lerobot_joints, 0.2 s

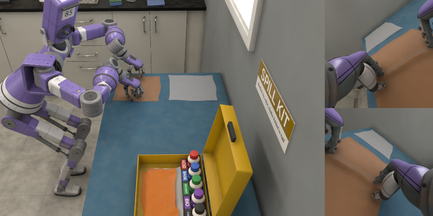R joints 120 43 -84 129 50 -91 85, 503 -85 816, 1 0 -100, 100 -1 1, 29, tips 15 16 125, 24 51 126, 7 68 126, -10 40 66. L joints 120 45 -84 128 -130 88 -99, 509 97 815, 1 0 -100, -100 1 -1, 22, tips 15 -20 124, 24 -54 126, 6 -60 125, -10 -40 66. Torso joints 248. Base. Camera 637 -1493 1838, 1 78 -62, 100 -2 0
{"right_j1.pos": 120.5, "right_j2.pos": 42.8, "right_j3.pos": -84.1, "right_j4.pos": 128.7, "right_j5.pos": 49.6, "right_j6.pos": -90.7, "right_j7.pos": 84.6, "right_grip.pos": 30, "right_thumb_x.pos": 14.6, "right_thumb_y.pos": 15.7, "right_thumb_z.pos": 124.7, "right_index_x.pos": 24.4, "right_index_y.pos": 51.5, "right_index_z.pos": 126.1, "right_middle_x.pos": 6.6, "right_middle_y.pos": 68.0, "right_middle_z.pos": 125.8, "right_ring_x.pos": -10.2, "right_ring_y.pos": 40.3, "right_ring_z.pos": 66.3, "left_j1.pos": 120.2, "left_j2.pos": 45.4, "left_j3.pos": -83.8, "left_j4.pos": 128.3, "left_j5.pos": -130.4, "left_j6.pos": 88.2, "left_j7.pos": -98.5, "left_grip.pos": 23, "left_thumb_x.pos": 14.9, "left_thumb_y.pos": -20.2, "left_thumb_z.pos": 124.1, "left_index_x.pos": 24.4, "left_index_y.pos": -54.3, "left_index_z.pos": 126.1, "left_middle_x.pos": 6.2, "left_middle_y.pos": -59.8, "left_middle_z.pos": 124.7, "left_ring_x.pos": -9.8, "left_ring_y.pos": -40.5, "left_ring_z.pos": 65.8, "t1.pos": 248.1, "forward.pos": 0.0, "left.pos": 0.0, "turn_left.pos": 0.0}

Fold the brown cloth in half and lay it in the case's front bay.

{"right_j1.pos": 120.2, "right_j2.pos": 42.8, "right_j3.pos": -84.3, "right_j4.pos": 128.7, "right_j5.pos": 49.5, "right_j6.pos": -90.6, "right_j7.pos": 84.6, "right_grip.pos": 10, "right_thumb_x.pos": 15.6, "right_thumb_y.pos": 32.7, "right_thumb_z.pos": 121.7, "right_index_x.pos": 22.4, "right_index_y.pos": 45.5, "right_index_z.pos": 123.1, "right_middle_x.pos": 5.6, "right_middle_y.pos": 60.0, "right_middle_z.pos": 122.8, "right_ring_x.pos": -10.2, "right_ring_y.pos": 40.3, "right_ring_z.pos": 64.3, "left_j1.pos": 119.9, "left_j2.pos": 45.5, "left_j3.pos": -84.1, "left_j4.pos": 128.4, "left_j5.pos": -130.6, "left_j6.pos": 88.0, "left_j7.pos": -98.5, "left_grip.pos": 16, "left_thumb_x.pos": 14.9, "left_thumb_y.pos": -27.2, "left_thumb_z.pos": 124.1, "left_index_x.pos": 23.4, "left_index_y.pos": -50.3, "left_index_z.pos": 125.1, "left_middle_x.pos": 6.2, "left_middle_y.pos": -58.8, "left_middle_z.pos": 124.7, "left_ring_x.pos": -9.8, "left_ring_y.pos": -40.3, "left_ring_z.pos": 65.5, "t1.pos": 248.0, "forward.pos": -0.1, "left.pos": 0.1, "turn_left.pos": 0.0}
